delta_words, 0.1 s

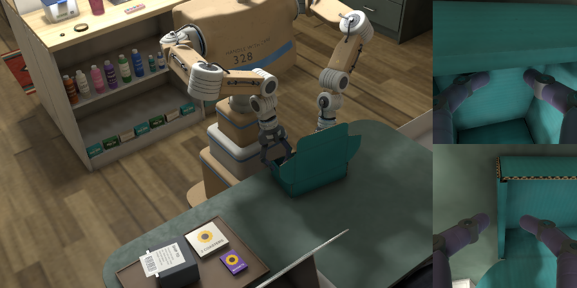R 107 1117 1219, 17 96 -20, 92 -8 39, 30, tips 0 -24 146, 0 23 146. L 253 1173 1252, -16 92 -36, 51 -24 -83, 34, tips 0 27 146, 0 -23 146. Base. Camera 1196, -6 64 77, 100 9 0

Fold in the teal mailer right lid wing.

R left 4 up 33 near 10 tipaway 7 cw 3 tipright 9 open 4t500498500i500501500 L right 1 down 10 away 1 tipaway 0 open 24i500477505 B500500500
